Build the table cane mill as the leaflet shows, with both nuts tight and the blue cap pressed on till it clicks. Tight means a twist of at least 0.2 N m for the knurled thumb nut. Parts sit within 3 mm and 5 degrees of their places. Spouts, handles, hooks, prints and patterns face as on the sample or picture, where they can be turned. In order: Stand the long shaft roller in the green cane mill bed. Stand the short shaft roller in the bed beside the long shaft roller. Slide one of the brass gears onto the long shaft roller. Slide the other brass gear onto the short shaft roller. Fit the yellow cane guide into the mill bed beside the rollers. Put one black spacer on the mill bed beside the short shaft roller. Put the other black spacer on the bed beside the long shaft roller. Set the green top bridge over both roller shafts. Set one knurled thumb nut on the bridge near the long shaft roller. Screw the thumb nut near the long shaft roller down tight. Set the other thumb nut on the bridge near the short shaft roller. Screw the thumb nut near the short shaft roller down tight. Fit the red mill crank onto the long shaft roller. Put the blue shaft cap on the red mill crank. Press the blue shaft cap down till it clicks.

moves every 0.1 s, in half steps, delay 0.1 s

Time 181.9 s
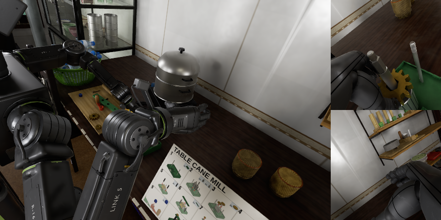C536 R523564344517533593599490486081t513490603i518589604m503590605r489590602l476588586e470613266 L489658422509596473403502476023t513485604i512436605m505462553r491464547l482465543e400588460

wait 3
L498498500t502486497i502515497
Lt500498500i500503500
Lt500501500i500499500
Lt500501500i500498500
Lt500502500i500498500
Lt500503500i500497500
Lt500508500i500492500m500501503r500500501l500500501
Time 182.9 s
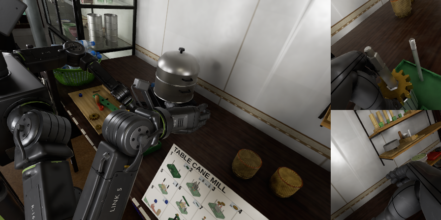C536 R523564344517533593599490486081t513490603i518589604m503590605r489590602l476588586e470613266 L489659422509596473403502476027t513487604i512434605m505462553r491464547l482465543e400588460

Lt500511500i500489500m500501506r500501503l500501503
Lt500510500m500501506r501503504l501502504
Lt500504500i500499500m500500505r500501505l501501504
Lt500499500m500500504l500500503
Lr500499503l500500502
